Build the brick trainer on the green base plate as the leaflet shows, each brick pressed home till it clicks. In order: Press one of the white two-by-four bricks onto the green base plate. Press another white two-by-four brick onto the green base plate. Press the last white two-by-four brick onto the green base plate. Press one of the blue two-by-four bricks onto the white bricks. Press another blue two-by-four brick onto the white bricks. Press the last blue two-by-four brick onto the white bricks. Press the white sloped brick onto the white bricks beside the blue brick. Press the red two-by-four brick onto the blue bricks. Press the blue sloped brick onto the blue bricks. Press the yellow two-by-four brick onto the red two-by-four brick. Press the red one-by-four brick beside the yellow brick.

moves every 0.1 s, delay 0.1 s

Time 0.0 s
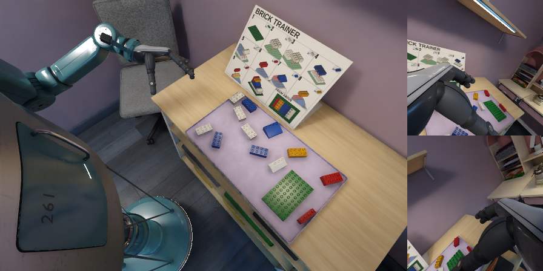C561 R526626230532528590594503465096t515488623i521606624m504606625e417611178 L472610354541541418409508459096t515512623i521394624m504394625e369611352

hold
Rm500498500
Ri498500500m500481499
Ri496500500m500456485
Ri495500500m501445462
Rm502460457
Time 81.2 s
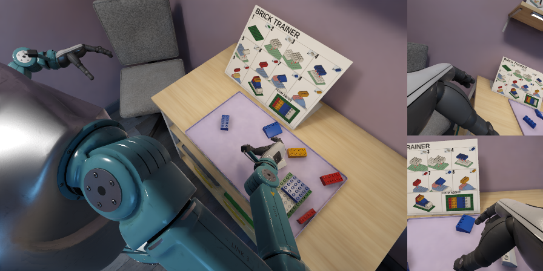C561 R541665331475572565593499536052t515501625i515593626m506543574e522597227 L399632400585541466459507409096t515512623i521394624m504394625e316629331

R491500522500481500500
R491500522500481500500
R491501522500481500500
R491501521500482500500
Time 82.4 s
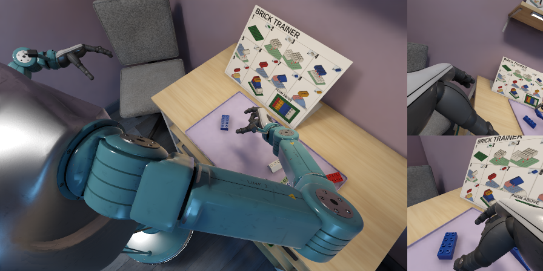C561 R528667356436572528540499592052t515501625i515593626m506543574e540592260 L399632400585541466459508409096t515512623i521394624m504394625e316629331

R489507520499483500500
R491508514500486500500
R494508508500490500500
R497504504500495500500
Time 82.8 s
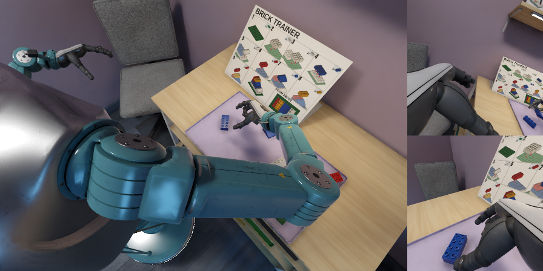C561 R524670362431572511516500599052t515501625i515593626m506543574e539599275 L399632400585541466459507409096t515512623i521394624m504394625e316629331

hold
hold
R498501501
R485508503
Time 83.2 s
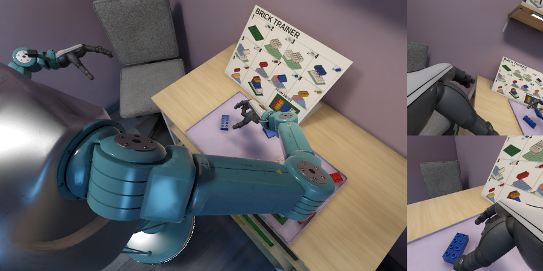C561 R523670363431572510514500599052t515501625i515593626m506543574e539600276 L399632400585541466459508409096t515512623i521394624m504394625e316629331

R473516504
R476520503
R488520502
R495515501
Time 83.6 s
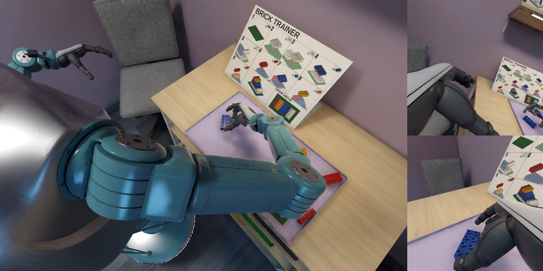C561 R515677364431572510514500599052t515501625i515593626m506543574e537603277 L399632400585541466459508409096t515512623i521394624m504394625e316629331

R498509500
R500504500
hold
hold
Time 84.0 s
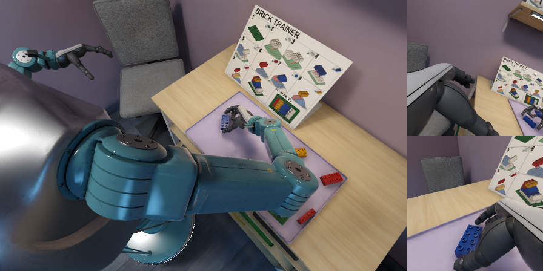C561 R514681364431572510514500599052t515501625i515593626m506543574e535606278 L399632400585541466459508409096t515512623i521394624m504394625e316629331

hold
Rt500504500i500496500
Rt500509500i500490500
Rt500510500i500489500
Rt500510500i500490500
Rt500498500i500501500
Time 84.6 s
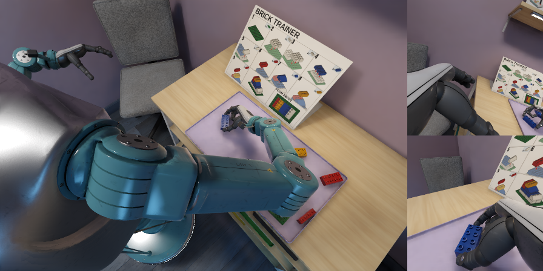C561 R514681364431572510514500599040t515508625i515584626m506543574e535606278 L399632400585541466459508409096t515512623i521394624m504394625e316629331

Rt500510499i501489499m500500498
Rt501523497i502476496m500500497
Rt502533494i503468493m500500497
R501495498m500500497
R502486495500501499500t503535493i504466492m500500497
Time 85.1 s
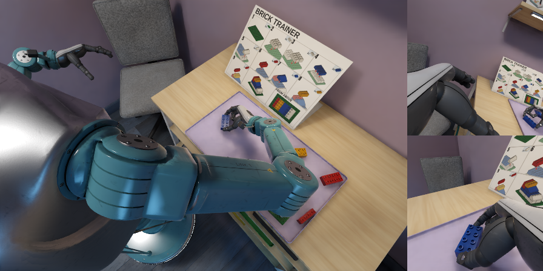C561 R514680364431572510514500599038t515510624i514582625m506543571e536606278 L399632400585541466459507409096t515512623i521394624m504394625e316629331

R505481491500505499500m500500497
R507481486500510500500m500500497
R508483481500515501500
R509485479500518501500t502534493m500500497
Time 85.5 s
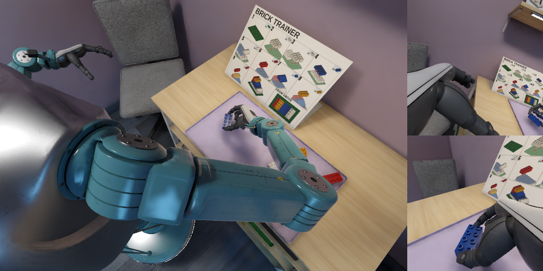C561 R517673360433573517525499597038t516510625i514582625m506543567e539600271 L399632400585541466459508409096t515512623i521394624m504394625e316629331

R510488477500519501500
R510490477500519500500m500500497
R509492477500517500500
R509493479500516500500
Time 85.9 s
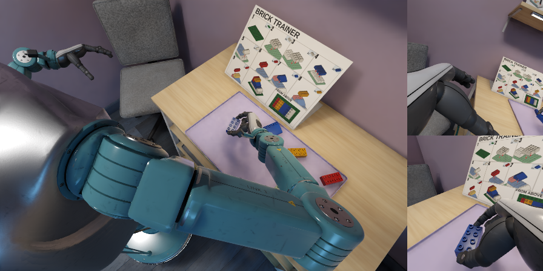C561 R521668351441572535551500586038t515510625i514582625m506543564e540592257 L399632400585541466459508409096t515512623i521394624m504394625e316629331

R509495480500515500500t501533493i504467492m500501499
R508496479500515501500
R509496478501516501500
R510496477501517500500e486498472
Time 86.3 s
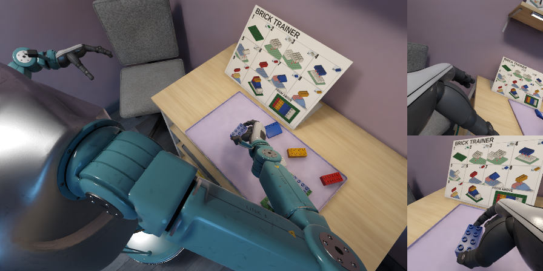C561 R525665342450572548569500573038t515510625i515582625m506544563e536591244 L399632400585541466459508409096t515512623i521394624m504394625e316629331

R511496476500518500500e487496475
R511496477500519500500e484499475
R510497476500519500500t502532494i503468493m500501500e480503474
R510497475500519500500e477506475
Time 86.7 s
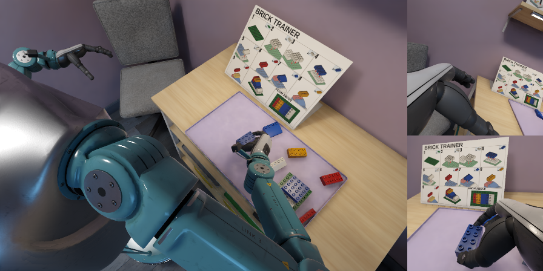C561 R531663332466572561587500548038t515510625i515582625m506545563e527590230 L399632400585541466459508409096t515512623i521394624m504394625e316629331

R510498475500519500500e473509474
R511498476500519500500e469513475
R510498476500518500500t502531494i504469493e466515477
R510499476500518500500e467514481
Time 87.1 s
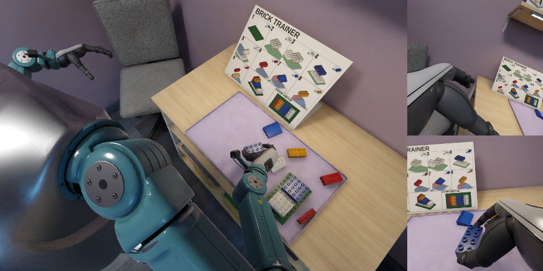C561 R536662323482572567597500526038t515510625i514582625m506545563e518594222 L399632400585541466459507409096t515512623i521394624m504394625e316629331

R510499476500519500500e471511485
R510500476500519500500e474510489
R510500476500519500500i504469494e471513490
R510500477500519500500e466517491
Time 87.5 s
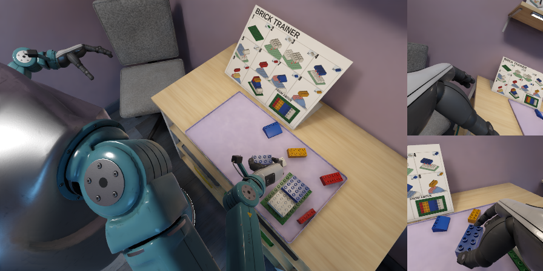C561 R542662311504572570600500495039t515510625i514582625m506545563e502600213 L399632400585541466459507409096t515512623i521394624m504394625e316629331

R510501477500519500500
R510501478500519499500
R511501478500519499500
R511502478500519500500t502530495
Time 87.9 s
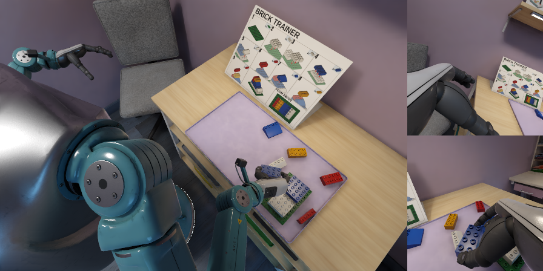C561 R546662302521572567595500470039t515510625i514582625m506545563e492605212 L399632400585541466459508409096t515512623i521394624m504394625e316629331

R510502477500518500500e484511503
R510503477500518500500e486511504
R511504478500519500500e487514507
R511506479500519500500t502531494i505468493e488516509
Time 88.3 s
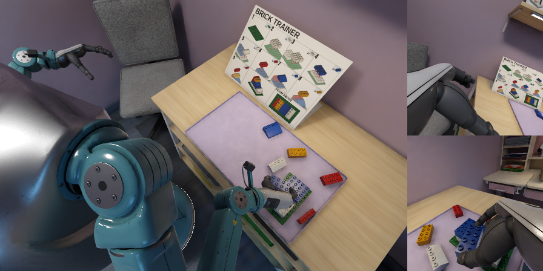C561 R551663292538572559584500446039t515510625i514582625m506545563e485610213 L399632400585541466459508409096t515512623i521394624m504394625e316629331

R510507480500518500500e489516511
R508508484500515500500e491516511
R505508489500512500500t502533493i503466492e494514511
R502507495500508500500t502534493e497510508
